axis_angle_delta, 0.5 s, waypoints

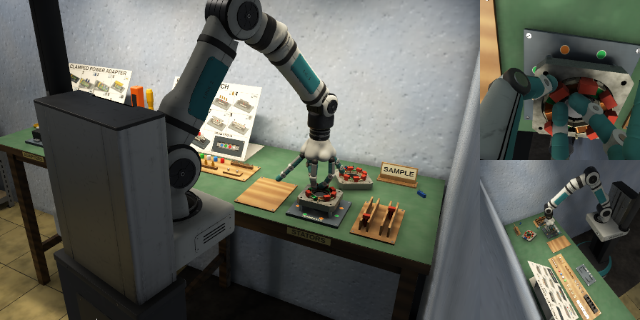R 550 -114 75, 0 0 -100, -59 -81 0, 20, tips 0 -18 147, 109 -35 133, 10 14 146, -10 14 146, -110 -36 132. Base. Camera -477 -632 644, 72 57 -40, 62 -78 0

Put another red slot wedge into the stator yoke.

position: 0.1 -0.2 2.3; rotation: -0.07 0.04 -1.00 0.5; gripper: 2.2; thumb: 0.0 -0.1 0.0; index: 0.3 -0.2 -0.3; middle: 0.1 0.1 0.0; ring: -0.1 0.1 0.0; little: -0.3 -0.1 -0.3
base: 0.0 0.0 0.0
